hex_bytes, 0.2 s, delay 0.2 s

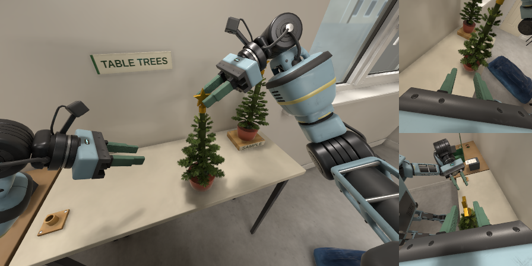R 14 140 329, -78 58 -25, -31 -1 95, 36. L -165 263 255, 65 58 49, 61 -1 -79, 40. Base. Head -13 37. Camera 1291, 0 60 80, 100 0 0

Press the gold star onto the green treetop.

7F2714698800800800452800800800800800800A38800800800800800
